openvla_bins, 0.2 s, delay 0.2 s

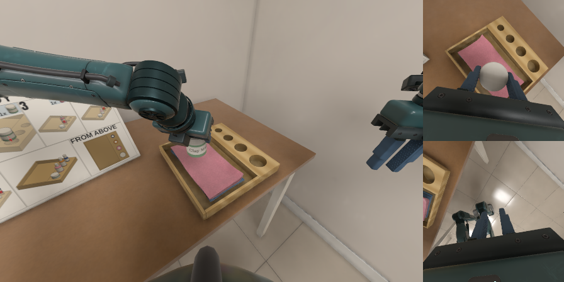R 345 44 304, -1 79 61, 99 10 -12, 26. L -41 -12 405, 16 26 95, 96 17 -21, 55. Base. Camera 405, 0 -79 -61

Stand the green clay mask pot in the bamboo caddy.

128 128 128 128 128 128 60 165 131 140 128 133 133 107 128 128 128
